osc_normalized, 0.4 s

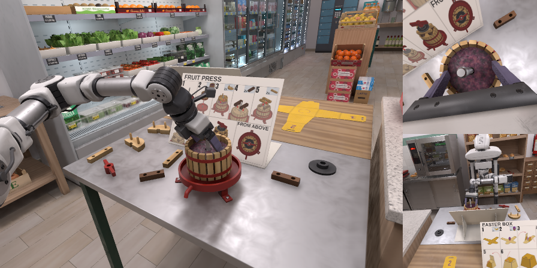R 713 -129 134, 47 -13 -87, -28 -96 0, 97. Camera 241 -484 449, 71 56 -43, 59 -80 -7

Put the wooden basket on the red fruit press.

[0.003, 0.002, -0.064, 0.000, 0.000, 0.000, -1.00]
